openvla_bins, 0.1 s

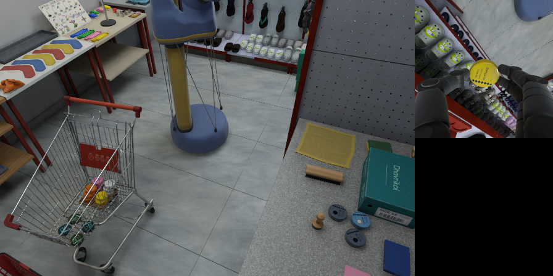R 634 -640 1706, 15 67 72, -42 -62 66, 59, tips 0 -41 176, 15 39 178, -15 42 178. Base. Camera 1893, -5 -72 -69

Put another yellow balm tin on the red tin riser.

146 123 126 127 131 130 73 128 128 128 128 128 128 128 128 128 128 128 128
